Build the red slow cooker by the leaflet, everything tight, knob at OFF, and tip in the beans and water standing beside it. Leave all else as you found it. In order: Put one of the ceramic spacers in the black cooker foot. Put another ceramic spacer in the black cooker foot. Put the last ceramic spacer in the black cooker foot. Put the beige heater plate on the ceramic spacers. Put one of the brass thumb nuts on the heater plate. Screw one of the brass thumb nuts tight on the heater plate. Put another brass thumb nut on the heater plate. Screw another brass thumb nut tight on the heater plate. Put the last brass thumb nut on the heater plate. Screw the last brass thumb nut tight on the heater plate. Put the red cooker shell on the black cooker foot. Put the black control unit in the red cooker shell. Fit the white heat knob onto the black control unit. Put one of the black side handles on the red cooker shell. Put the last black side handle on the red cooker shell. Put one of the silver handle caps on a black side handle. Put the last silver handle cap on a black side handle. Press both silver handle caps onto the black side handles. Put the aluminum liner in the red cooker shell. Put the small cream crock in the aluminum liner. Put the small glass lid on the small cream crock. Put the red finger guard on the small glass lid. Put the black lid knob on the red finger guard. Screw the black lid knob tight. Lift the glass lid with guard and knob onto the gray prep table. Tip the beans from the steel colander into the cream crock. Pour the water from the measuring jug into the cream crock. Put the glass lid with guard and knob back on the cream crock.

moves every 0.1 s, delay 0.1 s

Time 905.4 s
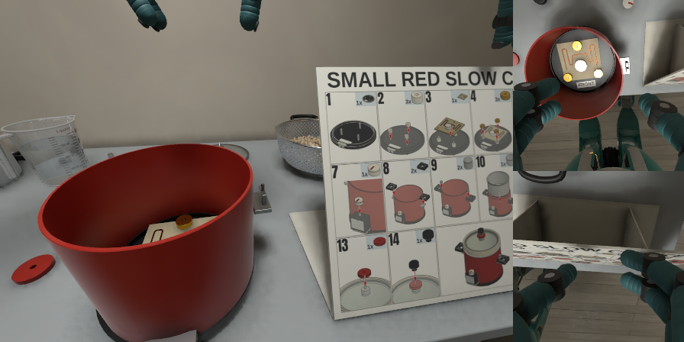C529 R578492322500600500596500527040t500471645i512528646m488528646e626452266 L485489308498600500600502500073t500546646i512456647m488456647e426421269 E492529

B518465500
L499500500 B517467500
B516470500
B514474500
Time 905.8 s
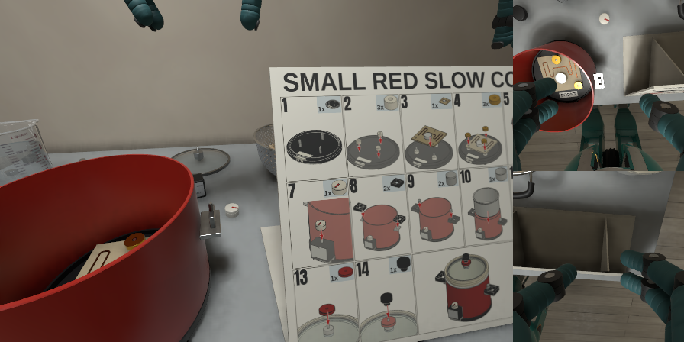C529 R578492322500600500596500527040t500471645i512528646m488528646e624452265 L485489308498600500600502500076t500547645i512454647m488454647e424421267 E492529

B511478500
B508484500
B505490500
hold
